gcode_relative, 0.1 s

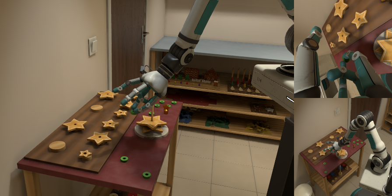R 585 -114 153, 64 13 -75, -72 45 -53, 70, tips 0 -93 146, 14 -5 147, -12 -17 93, -9 12 148, -86 -28 147. Base. Camera 684 790 566, -14 -91 -38, -99 14 4

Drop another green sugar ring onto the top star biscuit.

G91 G1 X-10.6 Y-11.1 Z15.3 A-0.1 B-0.1 C0.3 S54.9
